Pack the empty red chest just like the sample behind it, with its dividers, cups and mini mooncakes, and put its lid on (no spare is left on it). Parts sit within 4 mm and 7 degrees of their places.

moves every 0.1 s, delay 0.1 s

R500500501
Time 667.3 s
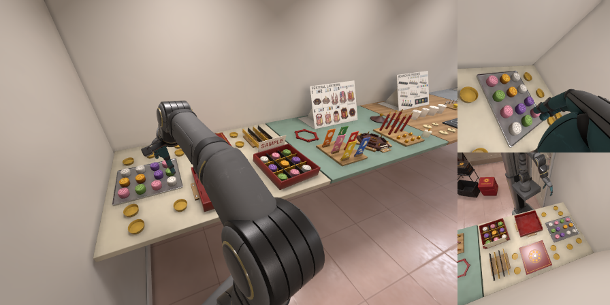C536 R450586360500600500434500575081t513490603i518589604m503590605e510547276 E458536

R500498501
R500492501e500492500
R500483501e500483500
R500474500e500476500
R500470500e500474500
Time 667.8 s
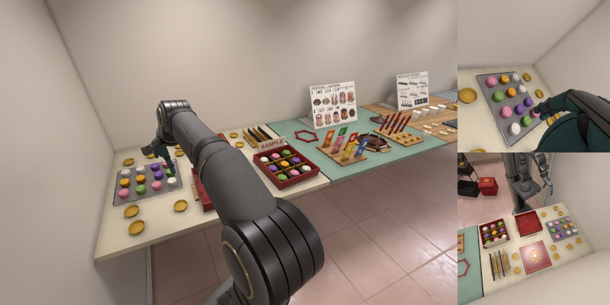C536 R450586361500600500434500575081t513490603i518589604m503590605e510547276 E458536

R500469500e500474500
R500472501e500474500
R500473501e500474500
R500474501e500474500
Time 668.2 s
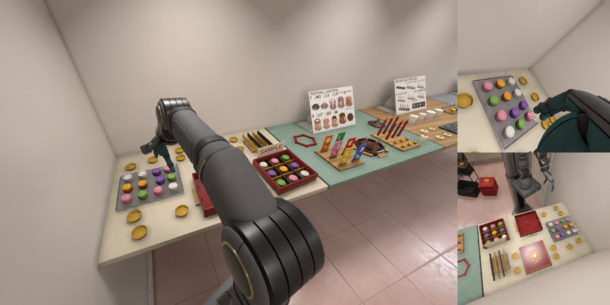C536 R450585360500600500434500575081t513490603i518589604m503590605e510546276 E458536

R500474501e500474500
R500474501e500474500
R500478501e500474500
R500485501e500478500
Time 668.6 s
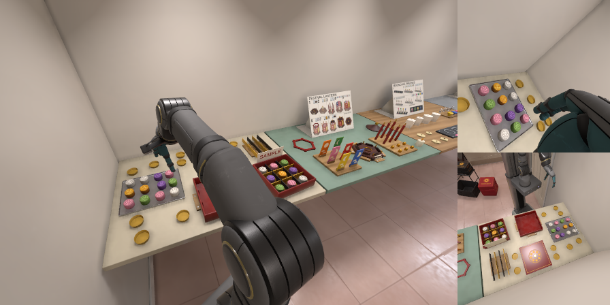C536 R450584360500600500434500575081t513490603i518589604m503590605e510547276 E458536

hold
hold
hold
hold
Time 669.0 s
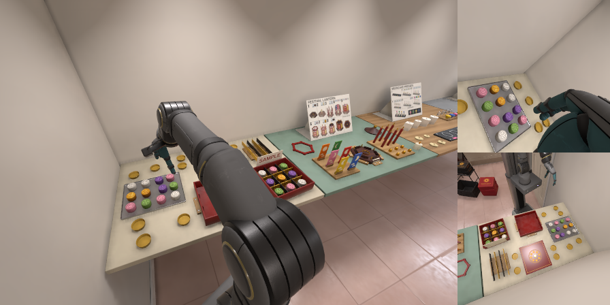C536 R450586360500600500434500575081t513490603i518589604m503590605e510547276 E458536

E508503
E532510
E566520
E597530
E613535
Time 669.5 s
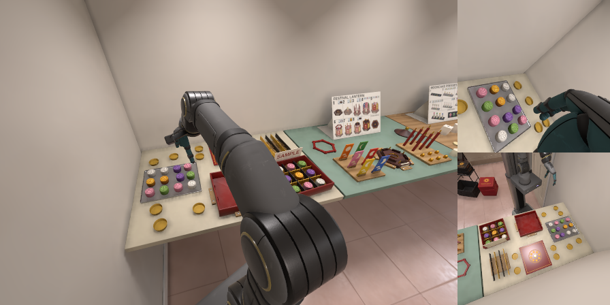C539 R472585367500600500446500584081t513490603i518589604m503590605e517546274 E467539

E610534
E587527
E553516
hold
